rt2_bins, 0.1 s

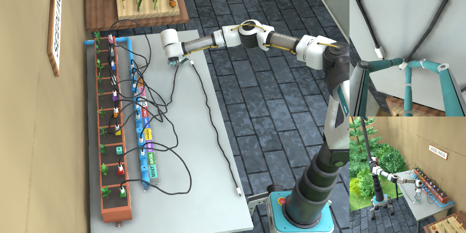R 621 -655 818, -15 -43 -89, 96 -28 -3, 9, tips 0 -19 200, 5 5 198, -5 5 199. Base. Camera 652 889 2294, -1 -62 -78, -100 1 0

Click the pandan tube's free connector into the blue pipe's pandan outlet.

0 128 128 128 128 128 128 255 128 128 128 128 128 128 127 128 128 128 128 128
